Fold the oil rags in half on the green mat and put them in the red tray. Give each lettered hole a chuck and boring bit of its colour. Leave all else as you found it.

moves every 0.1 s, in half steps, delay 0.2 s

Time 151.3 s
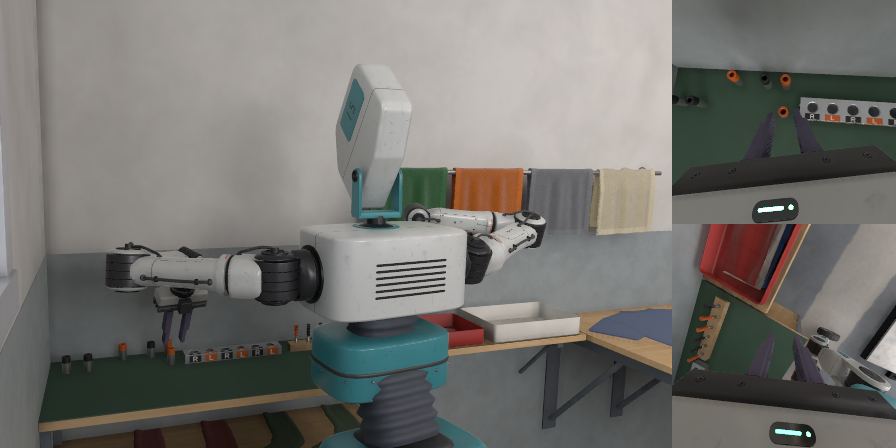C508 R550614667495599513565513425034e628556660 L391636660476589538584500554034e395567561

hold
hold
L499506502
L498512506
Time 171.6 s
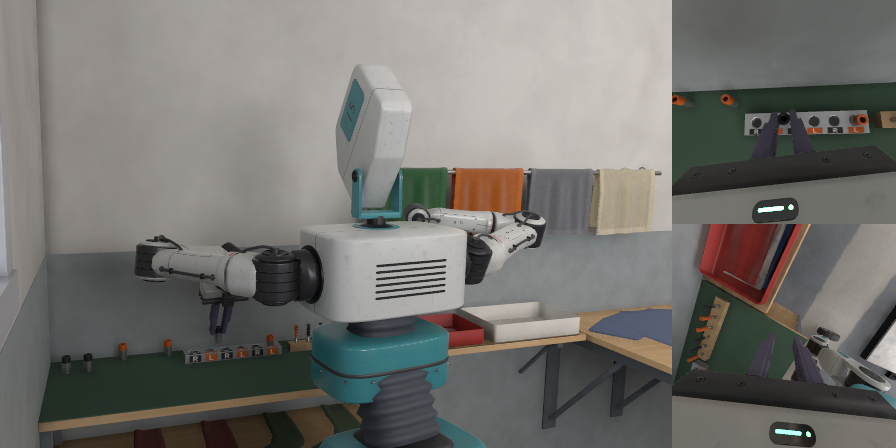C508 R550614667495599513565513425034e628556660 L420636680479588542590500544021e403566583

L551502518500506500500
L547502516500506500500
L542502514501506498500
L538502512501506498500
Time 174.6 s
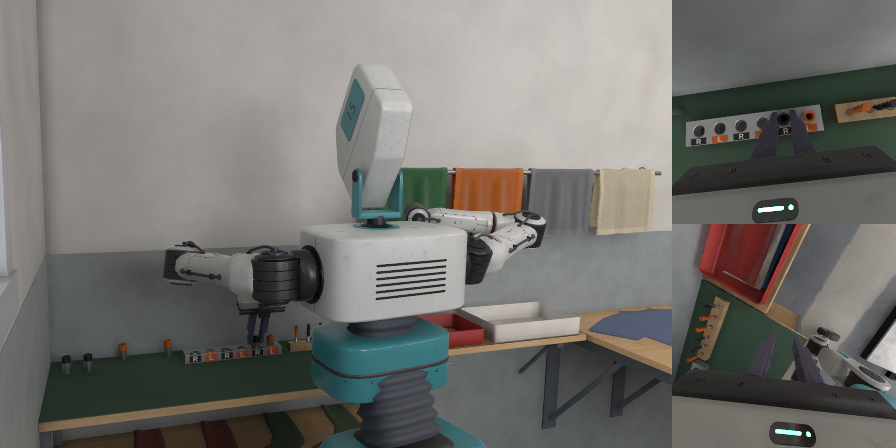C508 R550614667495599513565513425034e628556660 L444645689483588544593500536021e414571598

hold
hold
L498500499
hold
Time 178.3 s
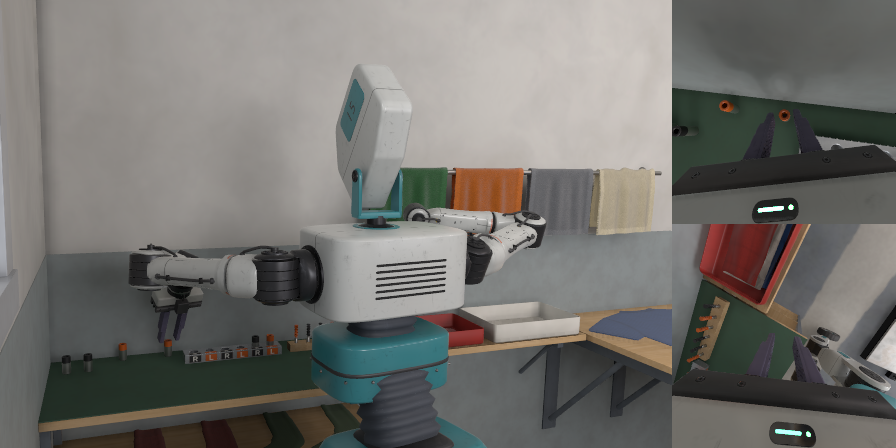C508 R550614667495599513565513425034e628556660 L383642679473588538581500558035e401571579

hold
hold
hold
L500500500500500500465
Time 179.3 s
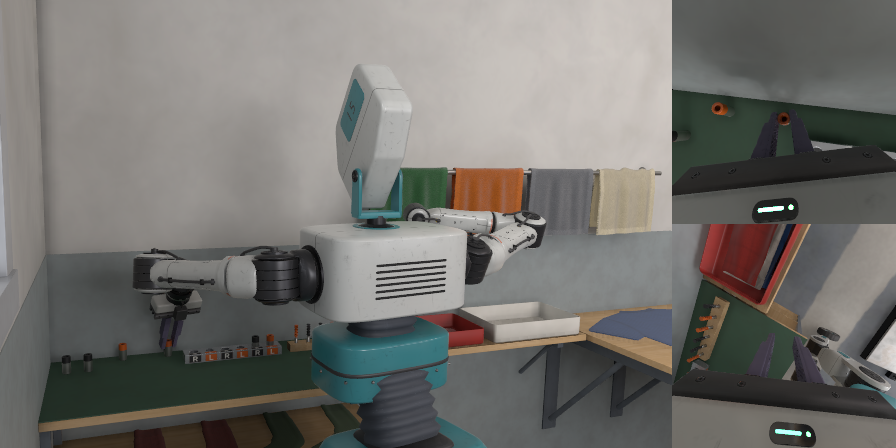C508 R550614667495599513565513425034e628556660 L382646680473589538581500558021e402573581

hold
L501484498
L501468496
L505462493e494476489
L508468490500502500500
L520472488500506500500
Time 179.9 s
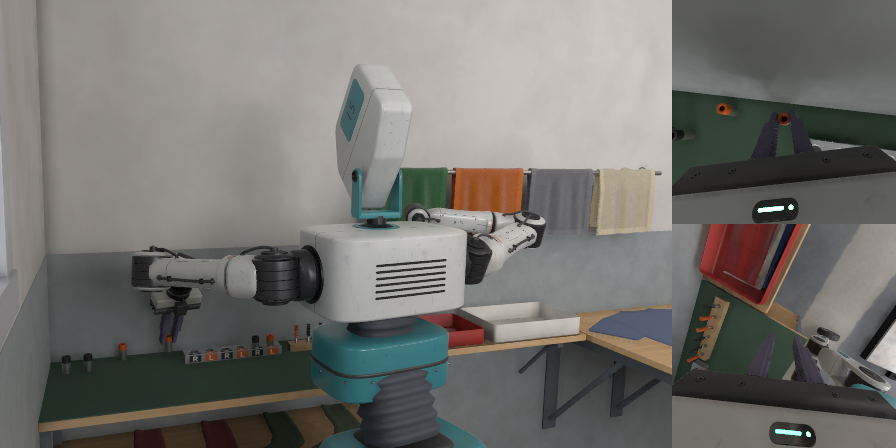C508 R550614667495599513565513425034e628556660 L383642680473589538581500558021e402571580

L535476486500508500500
L548482486500508500500
L557488492500508500500
L559496497500508500500
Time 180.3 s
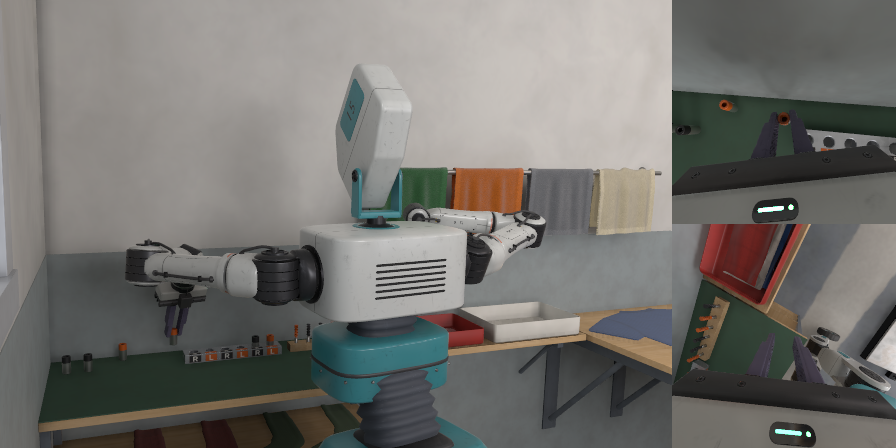C508 R550614667495599513565513425034e628556660 L388636677475588539584500554021e400567577

L559500501500510500500
L562500507498510499500
L563500509498510499500
L563500509500510500500
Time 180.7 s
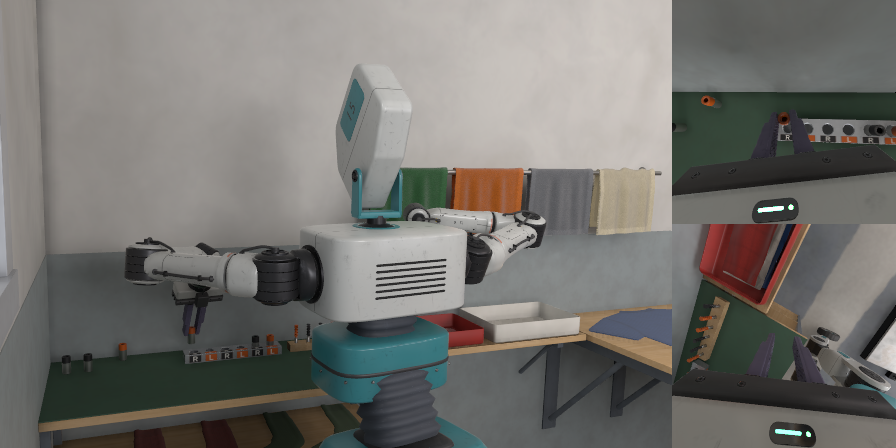C508 R550614667495599513565513425034e628556660 L401635677477588541587500548021e400567576

L563502509501510498500
L561502513501510498500
L559502514500508500500
L553502514500508500500
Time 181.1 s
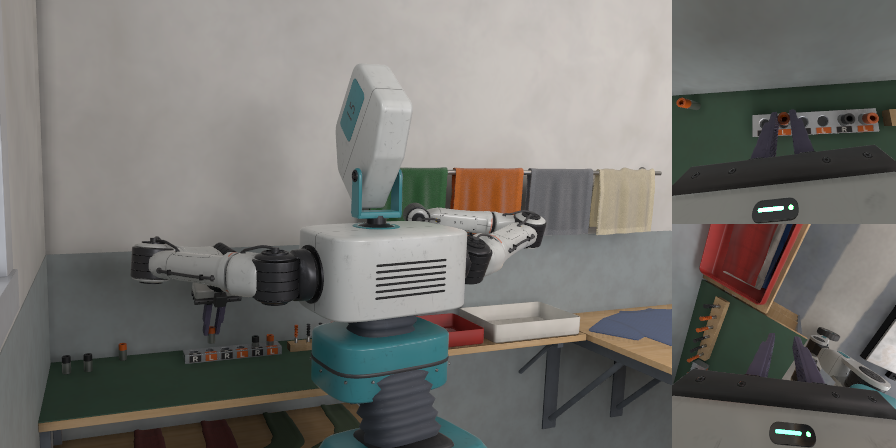C508 R550614667495599513565513425034e628556660 L415636679481589542591500542021e402567580

L549502512500508500500
L543504512500506500500
L537506514500504500500
L531510514
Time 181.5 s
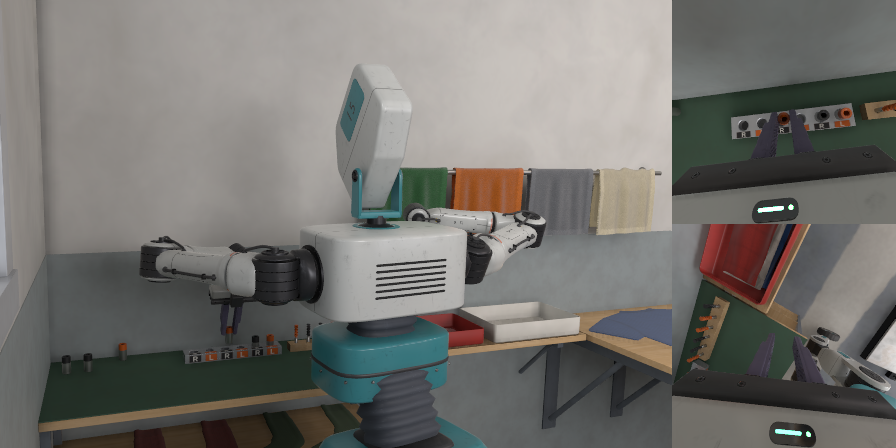C508 R550614667495599513565513425034e628556660 L426636682483589543593500537021e405567586

L526514510
L513510505
hold
hold
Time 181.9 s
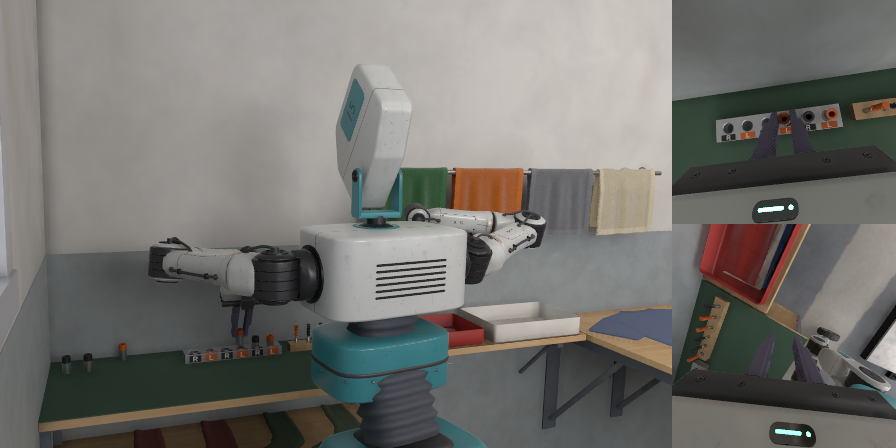C508 R550614667495599513565513425034e628556660 L433639685484589543594500535021e408568591

hold
L502502501
L503506499500502500500
L501510498
L498510499
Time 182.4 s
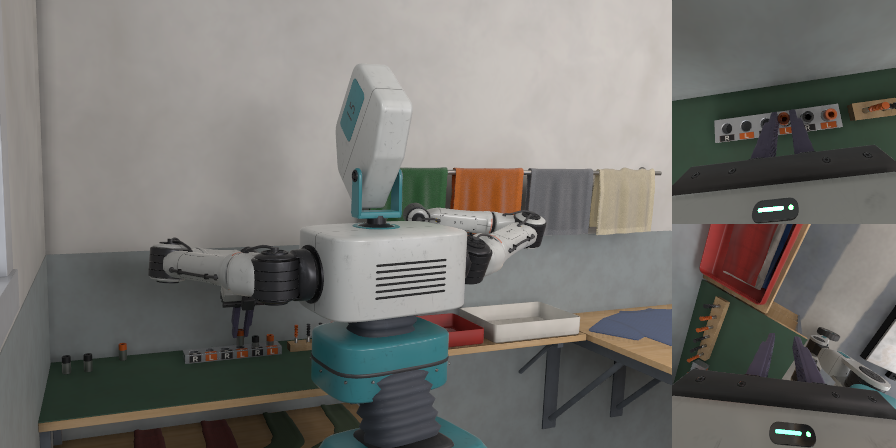C508 R550614667495599513565513425034e628556660 L433639685484589543594500535021e408569591

L500510500
L500512500
L500512500
L500512500
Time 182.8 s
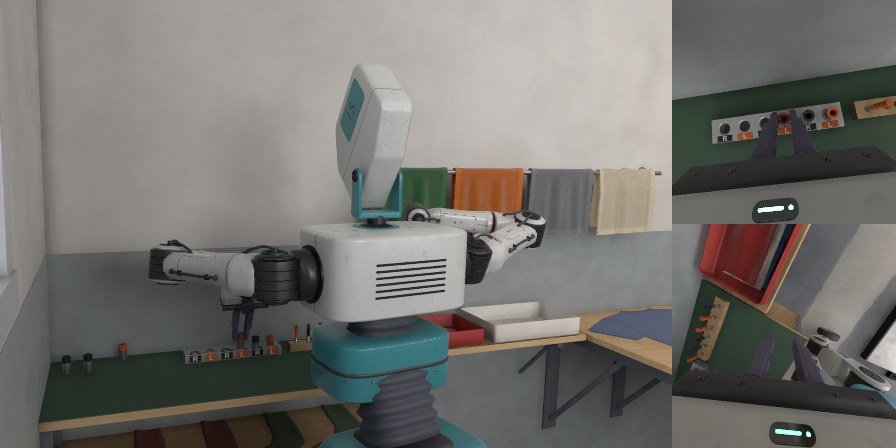C508 R550614667495599513565513425034e628556660 L433642685484589543594500534021e408570591

L502512501
L502510501
L500508500
L498508499
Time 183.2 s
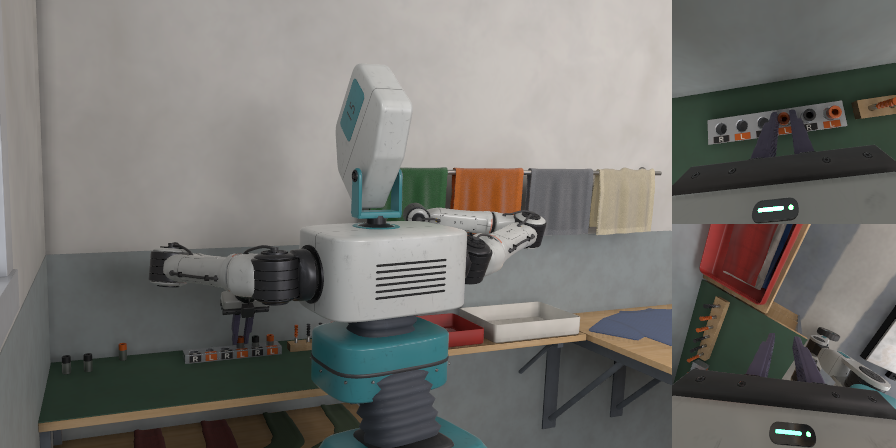C508 R550614667495599513565513425034e628556660 L434645685484589543594500534021e408571591

hold
L498510499500500500500
hold
hold
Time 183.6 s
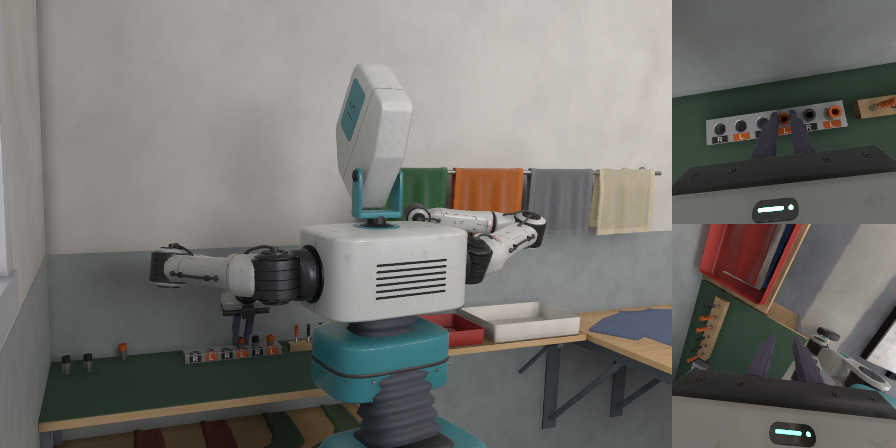C508 R550614667495599513565513425034e628555660 L434645685484588544594500534021e408572591

L498504499
L498502499500500500514
hold
hold
L500500500
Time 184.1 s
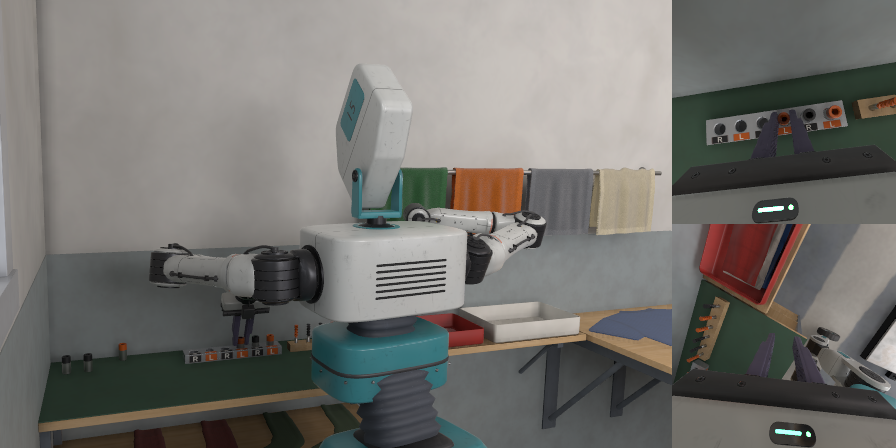C508 R550614667495599513565513425034e628556660 L434645685484588544594500534021e408572591

L500500500
hold
hold
hold
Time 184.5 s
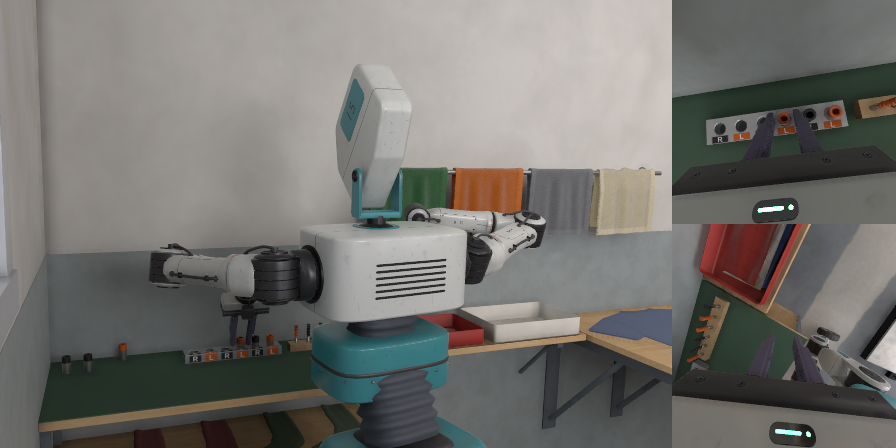C508 R550614667495599513565513425034e628556660 L433645685484588544594500534035e408572591

L501484496
L504470491
L504464489
L504468489e494474493
L502476490500498500500e497480497
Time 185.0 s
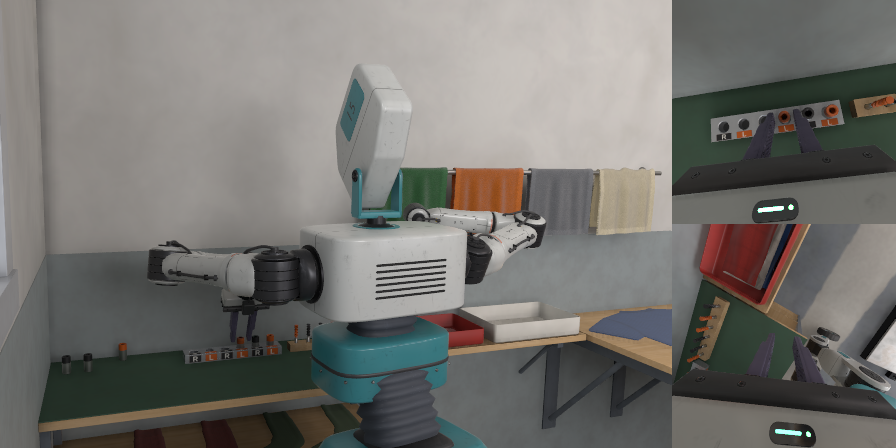C508 R550614667495599513565513425034e628556660 L434641684484588544594500534035e407570590

L495486490500496500500
L483492487500494500500
L470492484500492500500
L457494479502492501500
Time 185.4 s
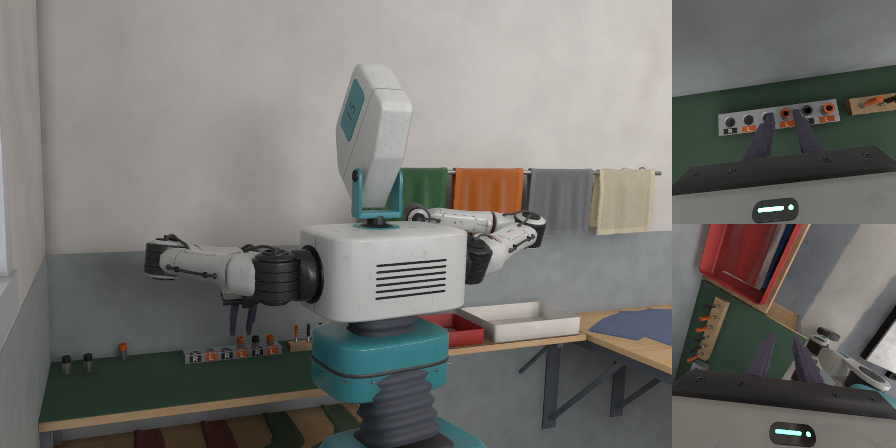C508 R550614667495599513565513425034e628556660 L434636681483588544593500536035e406566589

L447496475502490501500
L447498475502490501500
L449498476502490501500
L448500478501488503500
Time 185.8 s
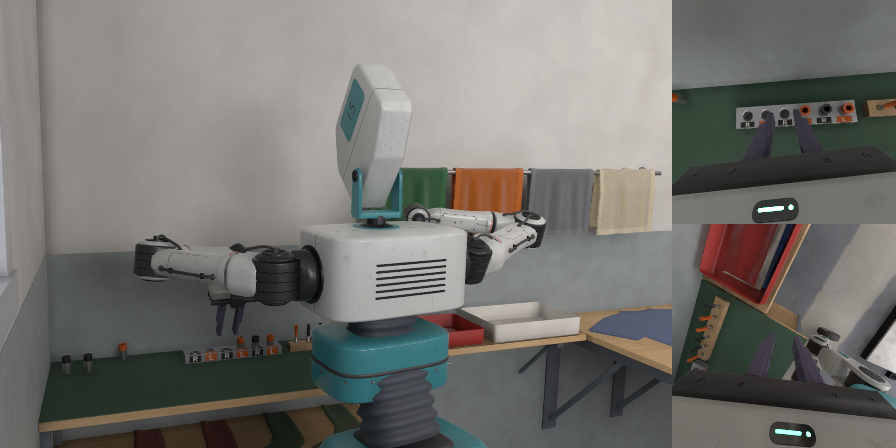C508 R550614667495599513565513425034e628556660 L424635676479588544590500543035e403566582

L450500479501488503500
L448500478503488503500
L447500477504488501500
L447502477502486501500
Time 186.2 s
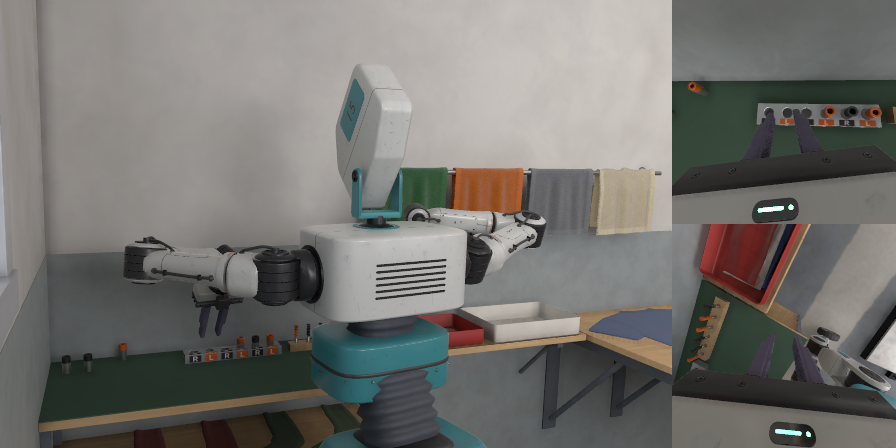C508 R550614667495599513565513425034e628556660 L413635671474586543586500550035e399566575

L444500478503486503500
L444500478503486503500
L443500476501486503500
L442500478503486503500
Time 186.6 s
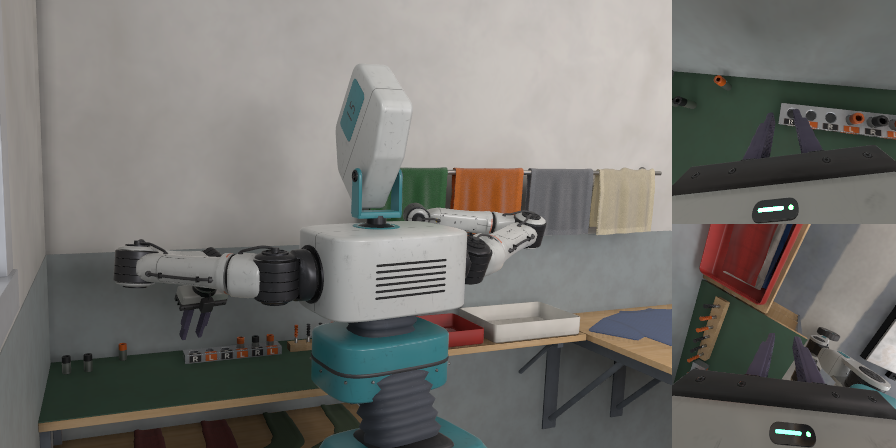C508 R550614667495599513565513425034e628556660 L400635666469585542581501559035e397566568

L442500478503486503500
L443500476502486501500
L442500478504486501500
L442500478503486503500
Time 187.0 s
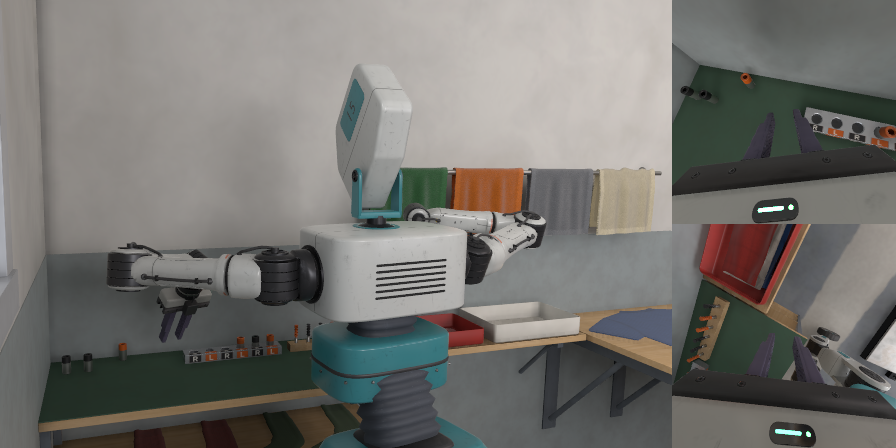C508 R550614667495599513565513425034e628556660 L388635661463584540574501567035e395567562

L442500478503486503500
L444500478503486503500e496494481
L444500478501488503500
L445498481501488503500
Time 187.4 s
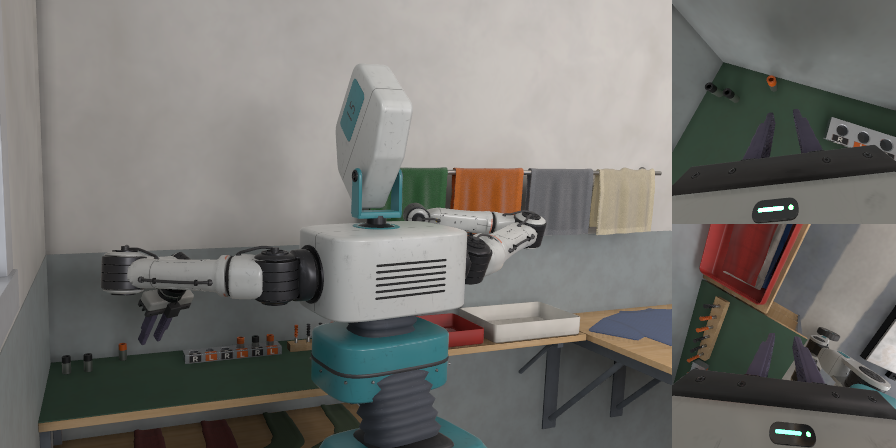C508 R550614667495599513565513425034e628556660 L375635656457582538566500575035e394568557

L446500479504488501500
L443502480504488501500
L443502482501488503500
L444502485501490503500
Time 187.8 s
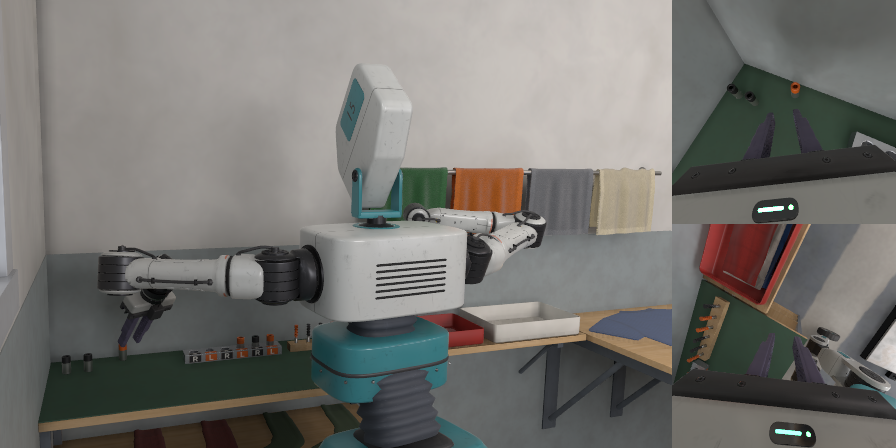C508 R550614667495599513565513425034e628555660 L363635651453581535559499581035e394567554

L443504487501492503500
L447506488501490503500
L452506490501490503500
L460506493501492503500
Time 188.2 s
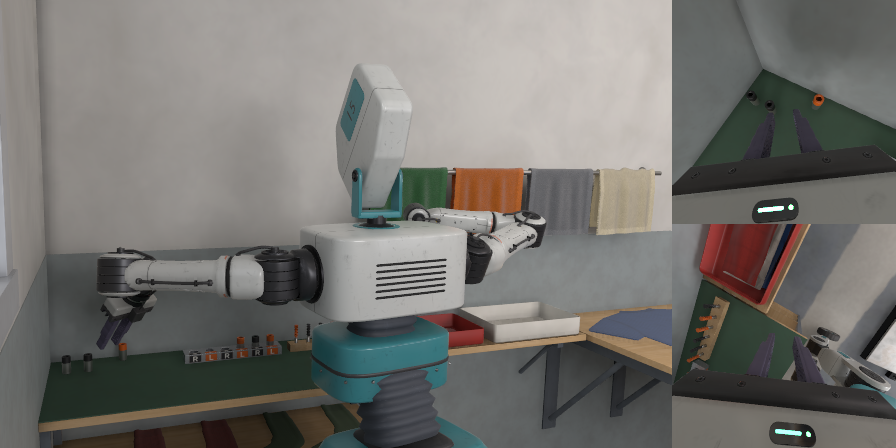C508 R550614667495599513565513425034e628555660 L350636647449580532553500585035e394568552

L467508496501492503500
L474512501
L480516503500498500500
L483524504
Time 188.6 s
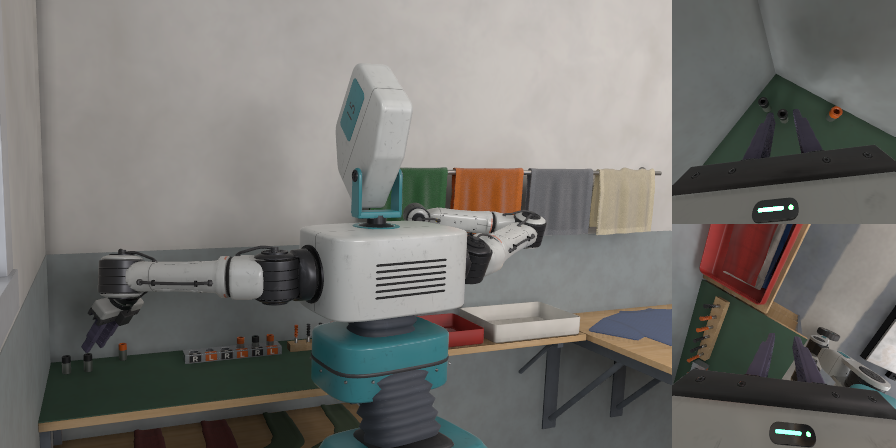C508 R550614667495599513565513425034e628555660 L341637646446579529547500588035e394569554

L487530506
L490532509
L491530507
L495518507
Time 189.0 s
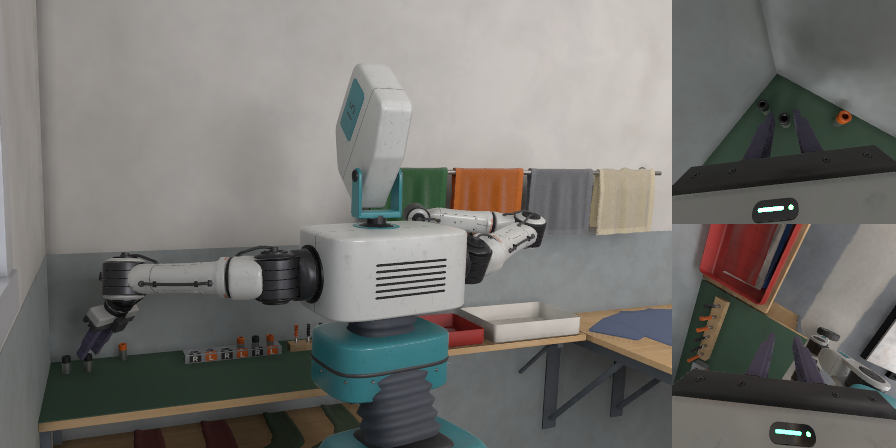C508 R550614667495599513565513425034e628555660 L338643647446579529547500588035e394571557

L499506502
hold
hold
L500500500500500500465
hold
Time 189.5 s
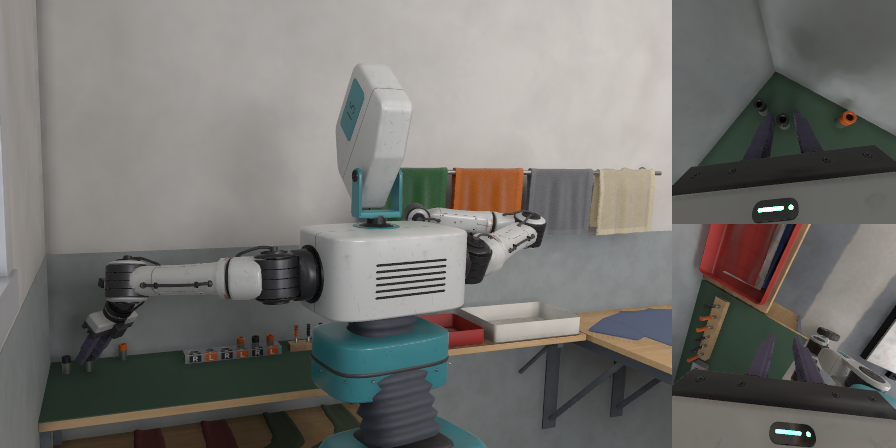C508 R550614667495599513565513425034e628555660 L337646648446579529547500588035e395573560

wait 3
L500500500
hold
hold
L503486499
L506472496
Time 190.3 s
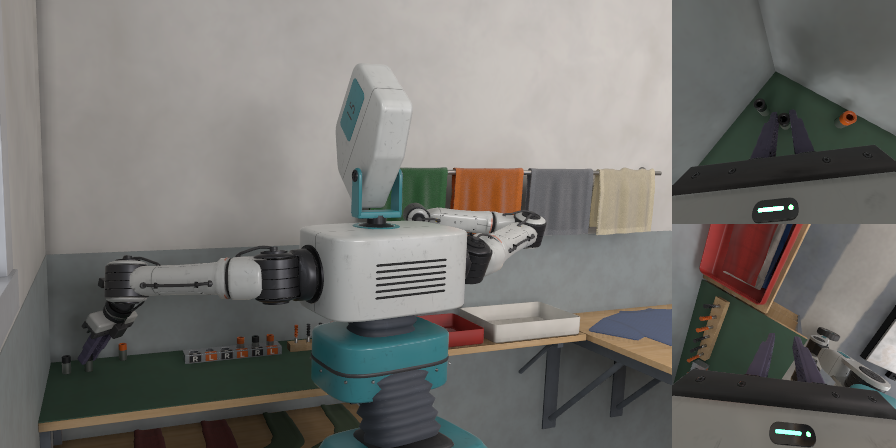C508 R550614667495599513565513425034e628555660 L337646648446579529547500588021e395573559

L508466497500498500500
L511470498
L520476499500502500500
L528480500500506500500
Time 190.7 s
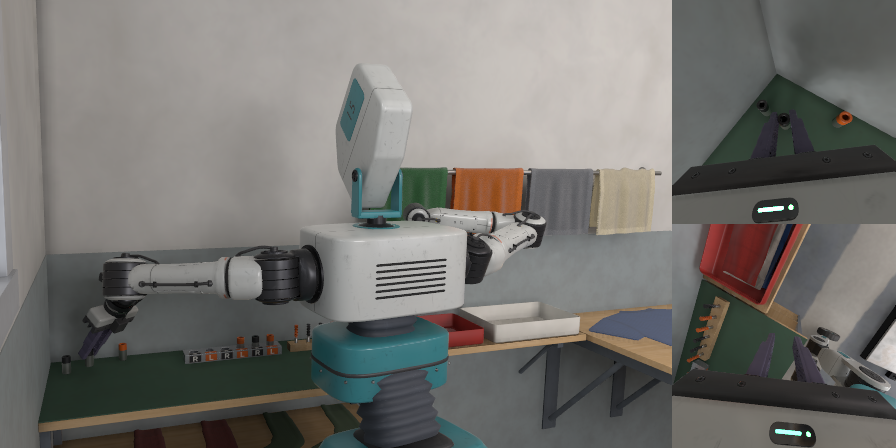C508 R550614667495599513565513425034e628555660 L338642648446579529546500589021e394571558

L539482504500506500500
L548486510500506500500
L551492511500508500500e499492497
L550496515500510500500e499490502
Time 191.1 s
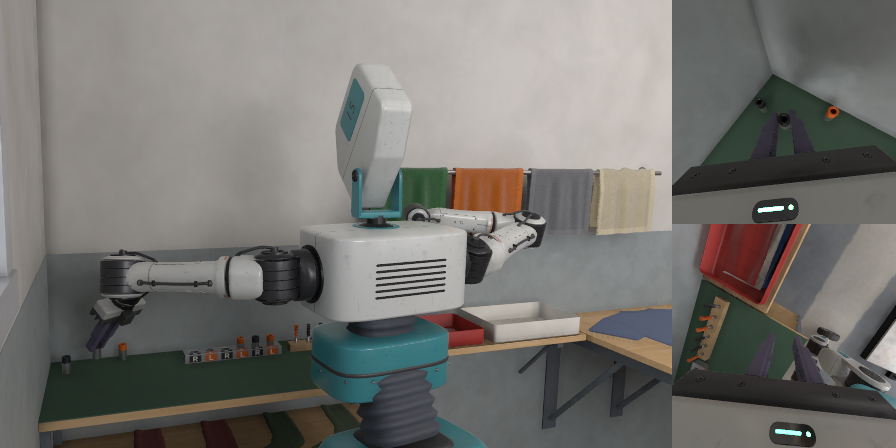C508 R550614667495599513565513425034e628555660 L344637648446579530549500587021e394569555

L549498517500512500500
L552498520500514500500
L553498523500516500500
L555500523500518500500
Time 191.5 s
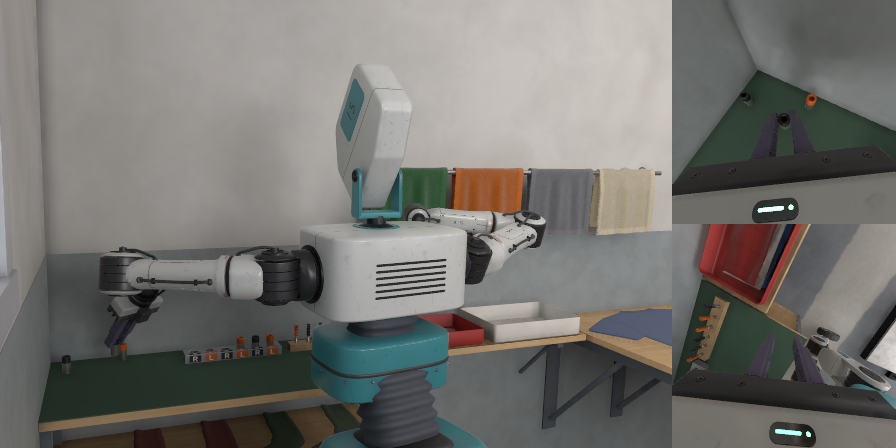C508 R550614667495599513565513425034e628556660 L356636651449579534555500583021e394568555

L557500524500518500500
L557500524501518498500
L556500526501518498500
L558500527500518500500
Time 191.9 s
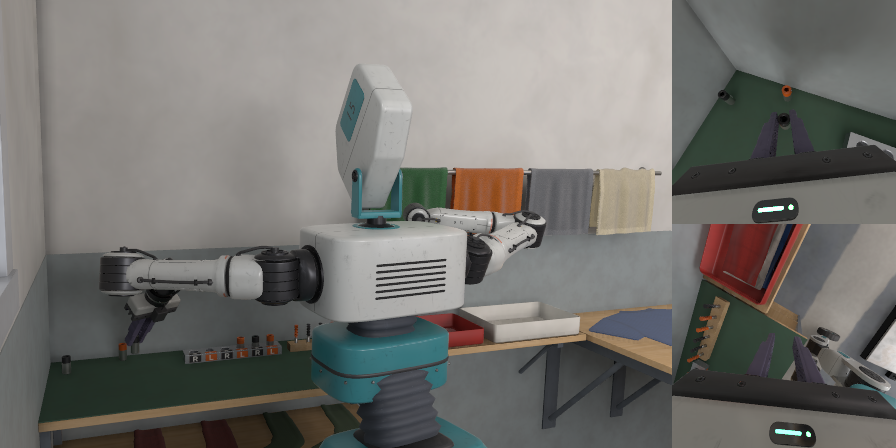C508 R550614667495599513565513425034e628556660 L368636657453578541566500576021e394568556

L558498527500518500500
L556498526500516500500
L558500527500516500500
L557500524500518500500
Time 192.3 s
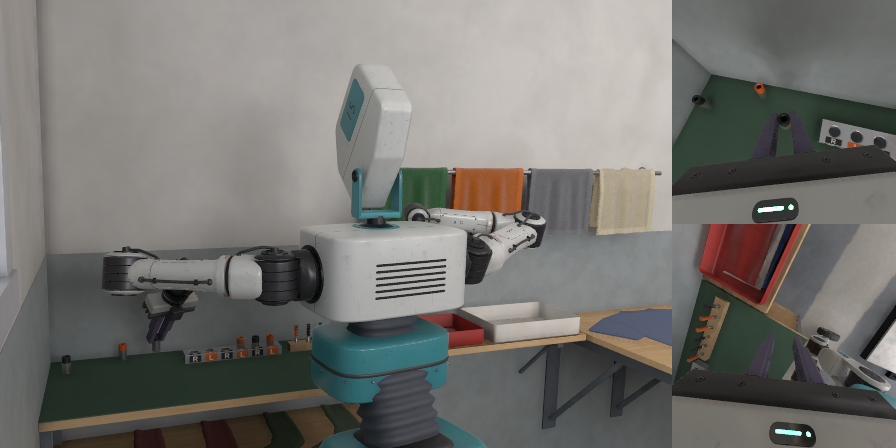C508 R550614667495599513565513425034e628556660 L380636662459579547575500566021e394568558

L557500524500516500500
L555500525500512500500e507494531
L553500525500510500500
L553498525500512500500
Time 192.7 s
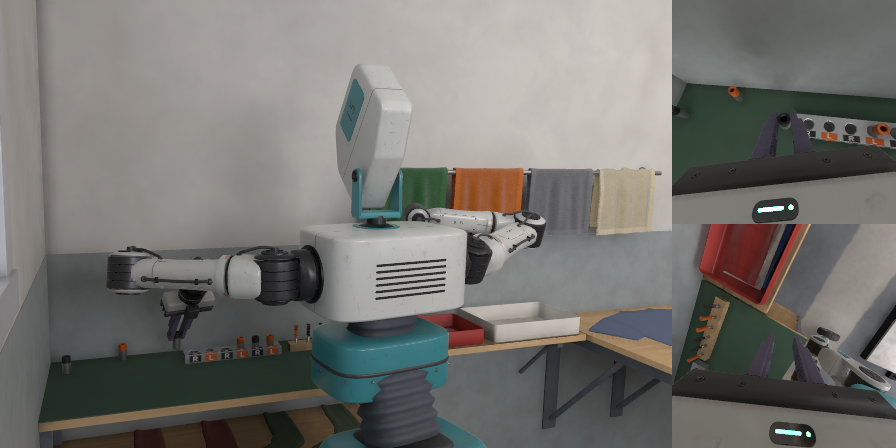C508 R550614667495599513565513425034e628556660 L391636667465579551582500557021e395569563

L552500522500512500500
L547502522501510498500
L545502522501508498500
L543500521500508500500
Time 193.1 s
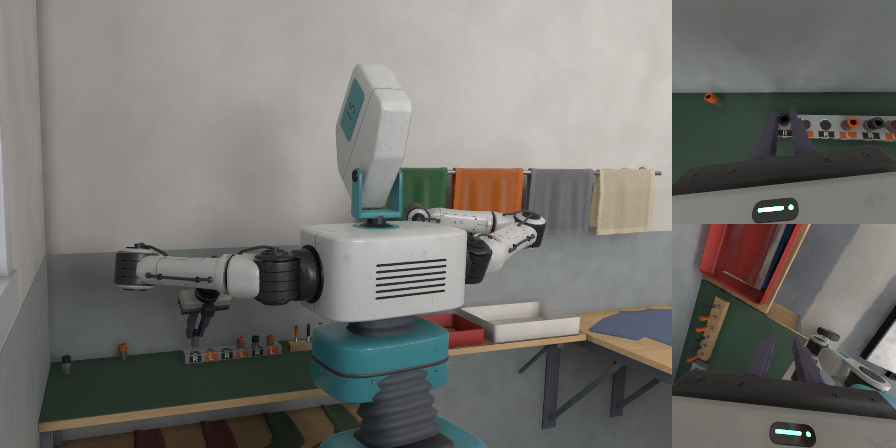C508 R550614667495599513565513425034e628555660 L405636674470579554587500549021e397568569

L540500518500508500500
L537502516500508500500
L533504515500506500500
L531506514500504500500
